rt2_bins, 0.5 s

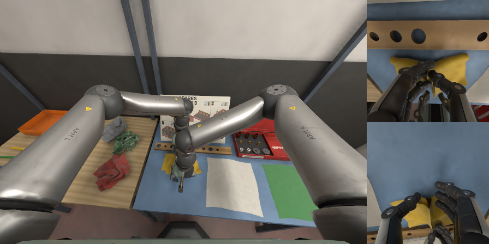R 380 7 39, 9 7 -99, 6 100 7, 28, tips 0 -23 144, 23 23 146, 0 23 146, -23 22 146. L 499 18 46, -24 5 -97, -16 -99 -1, 0, tips 0 9 145, 23 6 144, 0 -8 148, -23 4 144. Base. Head 0 45. Camera 138 0 671, 70 0 -71, 0 -100 0

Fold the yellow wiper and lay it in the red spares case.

0 135 127 121 134 133 125 195 128 128 128 128 128 128 128 128 128 128 128 128 128 128 128 130 136 128 255 128 128 128 128 128 128 128 128 128 128 128 128 128 128 128 128 128
